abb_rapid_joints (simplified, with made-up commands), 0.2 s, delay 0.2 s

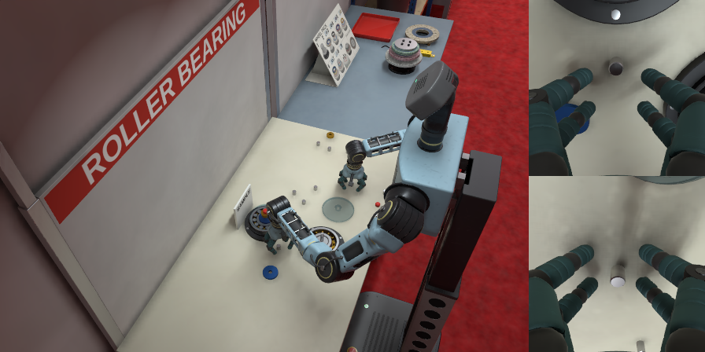R joints -14 43 -22 113 25 -84 24, 313 -299 20, 2 -12 -99, 99 14 0, 40, tips 18 -28 131, 19 28 131, -19 28 131, -19 -28 131. L joints 29 14 -44 77 29 -89 81, 471 114 44, 0 0 -100, -72 -70 0, 43, tips 19 30 131, 19 -30 131, -19 -30 131, -19 30 131. Torso joints 882. Base. Camera 49 1047 1499, 31 -62 -72, -92 -40 -5
T_ROB_R: MoveAbsJ [-13.6,42.7,-22.3,112.5,25.2,-83.6,24.2], v10, fine, tool0;
T_ROB_R: g_MoveTo 40.3;
T_ROB_R: Set_thumb [18.5,-28.5,131.1];
T_ROB_R: Set_index [18.6,28.0,131.0];
T_ROB_R: Set_middle [-18.6,27.6,130.7];
T_ROB_R: Set_ring [-18.6,-27.9,130.9];
T_ROB_L: MoveAbsJ [28.7,14.4,-44.2,76.7,29.1,-89.5,81.1], v10, fine, tool0;
T_ROB_L: g_MoveTo 43.5;
T_ROB_L: Set_thumb [18.6,29.8,131.3];
T_ROB_L: Set_index [18.6,-29.9,131.1];
T_ROB_L: Set_middle [-18.6,-30.1,130.7];
T_ROB_L: Set_ring [-18.6,29.6,131.2];
Set_torso [882.1];
Set_base [0.0,0.0,0.0];

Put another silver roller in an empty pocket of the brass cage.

T_ROB_R: MoveAbsJ [-15.2,45.5,-18.0,115.5,31.1,-84.3,22.6], v100, fine, tool0;
T_ROB_R: g_MoveTo 40.4;
T_ROB_R: Set_thumb [18.4,-28.3,131.2];
T_ROB_R: Set_index [18.6,27.6,131.0];
T_ROB_R: Set_middle [-18.6,27.9,130.7];
T_ROB_R: Set_ring [-18.6,-27.6,131.0];
T_ROB_L: g_MoveTo 43.9;
T_ROB_L: Set_thumb [18.6,29.6,131.3];
T_ROB_L: Set_index [18.6,-30.5,130.9];
T_ROB_L: Set_middle [-18.6,-30.3,130.6];
T_ROB_L: Set_ring [-18.6,29.2,130.8];
Set_base [-0.1,-0.1,0.0];
